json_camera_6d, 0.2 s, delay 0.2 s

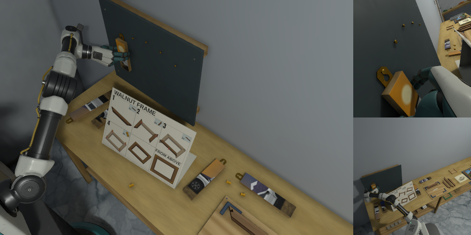R -257 -306 1231, 60 -28 75, 75 51 -42, 63, tips 16 8 125, 23 86 126, 7 86 126, -10 42 58, -21 40 52. Base. Camera 1122, 2 -59 -81
{"arm": {"position": [-0.257, -0.306, 1.231], "rotation": [0.268, -0.811, -0.520, 0.751, 0.514, -0.416], "gripper": 0.063, "thumb": [0.016, 0.008, 0.125], "index": [0.023, 0.086, 0.126], "middle": [0.007, 0.086, 0.126], "ring": [-0.010, 0.042, 0.058], "little": [-0.021, 0.040, 0.052]}, "base": [0.000, 0.000, 0.000]}

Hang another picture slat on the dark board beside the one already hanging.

{"arm": {"position": [-0.266, -0.298, 1.224], "rotation": [0.267, -0.811, -0.520, 0.750, 0.514, -0.415], "gripper": 0.064, "thumb": [0.016, 0.008, 0.125], "index": [0.024, 0.086, 0.126], "middle": [0.007, 0.086, 0.126], "ring": [-0.010, 0.041, 0.064], "little": [-0.021, 0.039, 0.056]}, "base": [0.000, 0.000, 0.000]}
